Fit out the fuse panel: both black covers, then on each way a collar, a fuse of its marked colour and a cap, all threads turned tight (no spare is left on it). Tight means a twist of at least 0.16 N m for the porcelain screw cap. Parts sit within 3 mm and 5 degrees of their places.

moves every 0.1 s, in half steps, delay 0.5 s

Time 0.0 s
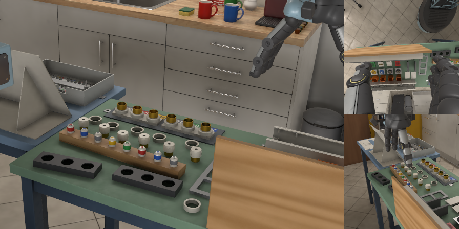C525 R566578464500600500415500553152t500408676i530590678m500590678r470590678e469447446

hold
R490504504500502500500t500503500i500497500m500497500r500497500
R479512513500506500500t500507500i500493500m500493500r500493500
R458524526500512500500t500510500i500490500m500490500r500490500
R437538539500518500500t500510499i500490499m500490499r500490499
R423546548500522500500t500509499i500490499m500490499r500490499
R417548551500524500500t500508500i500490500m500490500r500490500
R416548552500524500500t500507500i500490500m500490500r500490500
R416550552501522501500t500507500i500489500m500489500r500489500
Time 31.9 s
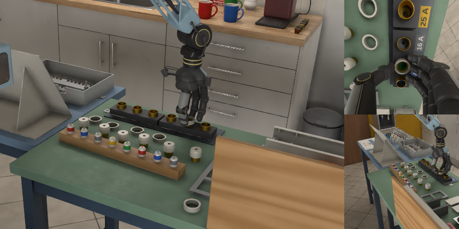C525 R524672608500600500544500590039t500470676i530524677m500533679r470523677e455523558

hold
hold
hold
hold
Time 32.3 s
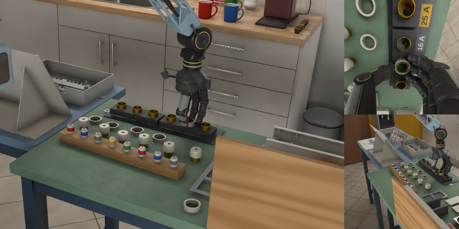C525 R524673608500600500544500590039t500470676i530524677m500532679r470523677e456524558

hold
hold
Rt500505499m500492498
Rt500502500m500497500
Rt500499500m500501500
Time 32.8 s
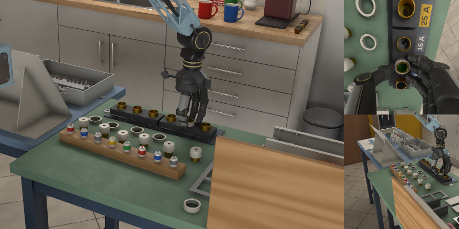C525 R524673608500600500544500590041t500469676i530524677m500533679r470523677e456524558

Ri500501500r500501500
Rt500499500i500502500m500501500r500502500
Rt500499500m500501500
Rt500497500i500504500m500503500r500504500
Rt500492499i500509500m500506499r500509500
Rt500492500i500511501m500506500r500511501
Rm500503500r500509501
Rt500497500m500500499
R500496500i500502500m500498499r500503500
R499478499
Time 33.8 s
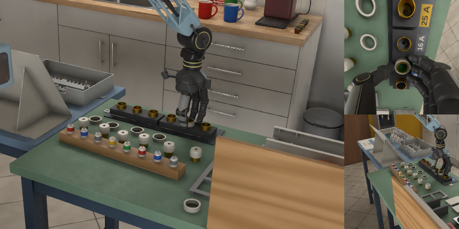C525 R524673608500600500544500590050t500464676i530530677m500538679r470530677e456524558

R494462497501510501500i500501500m500499500
R477458486501538501500
R461468474499566501500
R447482468499584501500
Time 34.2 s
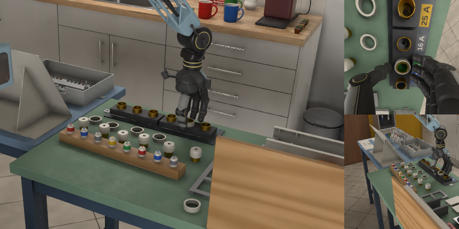C525 R524673608500600500544500590055t500460676i530537678m500539678r470537678e456524558

R446494467499592501500
R447498465499592501500e440478525
R447502465499592501500
R447506468499588501500
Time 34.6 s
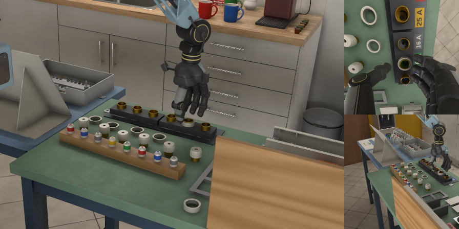C525 R520666605500600501565500576055t500460676i530537678m500538678r470538678e451515559

R453512471499580501500
R466520475497562500500
R476524485499542499500
R484520493500522500500
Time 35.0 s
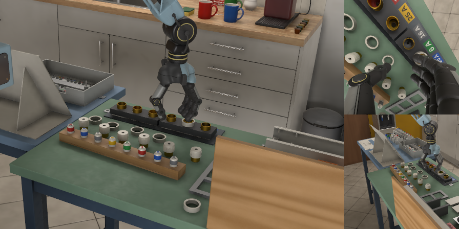C525 R509665598499600501598500519054t500460676i530537678m500538678r470538678e440509564

R494512494500510500500
hold
hold
hold
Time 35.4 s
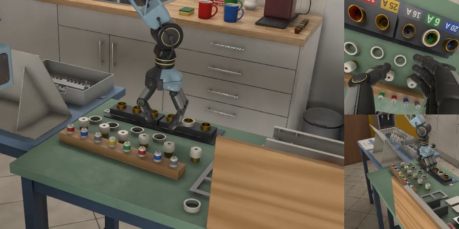C525 R501669593500600500596500472054t500460676i530537678m500538678r470538678e432509567

hold
hold
R501516501
R503534503
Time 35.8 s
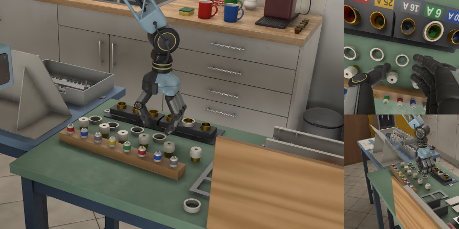C525 R500670593500600500595500468054t500460676i530537678m500538678r470538678e432510567

R501540501
R501534501e506530506
R500528500e503526506
R499524499t500502500i500498500m500499500r500498500
R501514501t500505500i500495500m500495500r500495500
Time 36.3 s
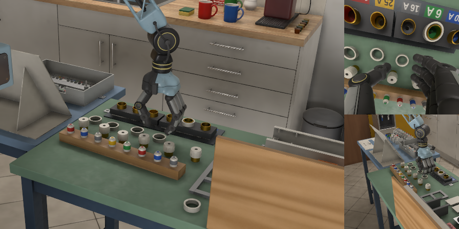C525 R500673593500600500595500468054t500460676i530537678m500538678r470538678e433513568

Rt500509500i500491500m500492500r500492500
Rt500511500i500495500m500489500r500490500
Rt500505500i500495500m500495500r500495500
Rt500500499i500495500m500501500r500495500
